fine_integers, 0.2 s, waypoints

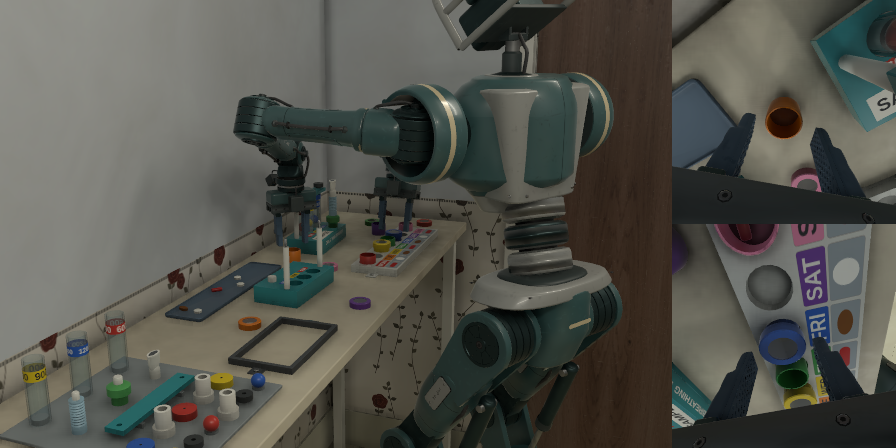R 456 -66 54, -14 22 -97, -84 -54 -1, 54. L 508 207 56, 0 0 -100, -22 -98 0, 54. Base. Camera -983 1131 557, 79 -56 -26, -58 -81 -1
45630,-6584,5367,-26248,14301,3433,5362,50753,20736,5553,-31223,3454,41,5355,0,0,0

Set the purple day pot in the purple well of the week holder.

46987,-7036,7812,-26398,14395,3216,5363,50728,20748,3760,-31212,3482,17,5026,3,-27,4
